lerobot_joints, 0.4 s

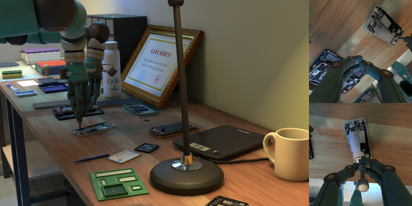R joints 115 52 -88 101 95 -77 154, 500 -83 67, 0 0 -100, 15 -99 0, 4, tips 0 -11 144, 12 10 146, -12 11 146. L joints 103 33 -65 59 -84 96 -90, 564 47 53, -28 -13 -95, -70 -65 29, 0, tips 0 5 145, 12 -3 147, -12 -5 146. Torso joints 382. Base. Camera 172 -1256 391, 43 87 -25, 90 -45 -2
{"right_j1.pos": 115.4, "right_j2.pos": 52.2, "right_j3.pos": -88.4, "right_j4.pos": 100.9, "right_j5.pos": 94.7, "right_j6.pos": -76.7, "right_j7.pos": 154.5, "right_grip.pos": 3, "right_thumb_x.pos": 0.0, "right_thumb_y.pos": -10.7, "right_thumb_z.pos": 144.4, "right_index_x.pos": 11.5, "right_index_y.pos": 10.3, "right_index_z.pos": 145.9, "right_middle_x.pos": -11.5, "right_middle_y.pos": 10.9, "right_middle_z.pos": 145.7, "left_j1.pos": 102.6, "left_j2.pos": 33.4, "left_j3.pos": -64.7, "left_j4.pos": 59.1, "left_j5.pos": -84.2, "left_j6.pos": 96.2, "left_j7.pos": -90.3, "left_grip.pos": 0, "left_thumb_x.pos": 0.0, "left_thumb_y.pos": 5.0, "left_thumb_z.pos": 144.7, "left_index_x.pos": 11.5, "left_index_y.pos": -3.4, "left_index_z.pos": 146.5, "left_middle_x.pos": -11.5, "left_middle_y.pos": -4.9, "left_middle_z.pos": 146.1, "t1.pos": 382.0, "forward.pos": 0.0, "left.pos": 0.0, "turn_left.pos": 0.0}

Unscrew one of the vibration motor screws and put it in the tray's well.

{"right_j1.pos": 115.1, "right_j2.pos": 52.0, "right_j3.pos": -88.6, "right_j4.pos": 100.7, "right_j5.pos": 94.4, "right_j6.pos": -76.5, "right_j7.pos": 154.4, "right_grip.pos": 0, "right_thumb_x.pos": 0.0, "right_thumb_y.pos": 9.0, "right_thumb_z.pos": 133.8, "right_index_x.pos": 11.5, "right_index_y.pos": -6.1, "right_index_z.pos": 138.2, "right_middle_x.pos": -11.5, "right_middle_y.pos": -8.0, "right_middle_z.pos": 136.9, "left_j1.pos": 102.6, "left_j2.pos": 33.4, "left_j3.pos": -64.7, "left_j4.pos": 59.0, "left_j5.pos": -84.2, "left_j6.pos": 96.2, "left_j7.pos": -90.4, "left_grip.pos": 0, "left_thumb_x.pos": 0.0, "left_thumb_y.pos": 2.8, "left_thumb_z.pos": 144.2, "left_index_x.pos": 11.5, "left_index_y.pos": -1.3, "left_index_z.pos": 145.9, "left_middle_x.pos": -11.5, "left_middle_y.pos": -3.8, "left_middle_z.pos": 145.5, "t1.pos": 382.0, "forward.pos": 0.2, "left.pos": 0.0, "turn_left.pos": 0.0}
